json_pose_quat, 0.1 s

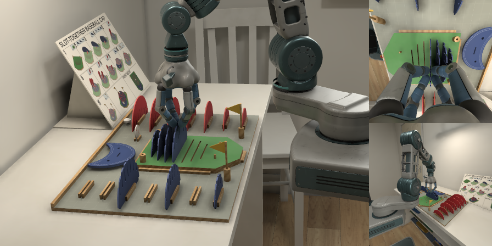R 469 89 869, 2 0 -100, 83 -55 1, 12, tips 0 -15 157, 16 0 157, 0 15 157, -15 0 157. Base. Camera -162 1407 1426, 39 -84 -36, -91 -41 -5
{"arm": {"position": [0.469, 0.089, 0.869], "rotation": [0.003, 0.881, 0.474, 0.009], "gripper": 0.012, "thumb": [0.000, -0.015, 0.157], "index": [0.016, 0.000, 0.157], "middle": [0.000, 0.015, 0.157], "ring": [-0.015, 0.000, 0.157]}, "base": [0.000, 0.000, 0.000]}

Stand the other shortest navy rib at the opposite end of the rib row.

{"arm": {"gripper": 0.011}}
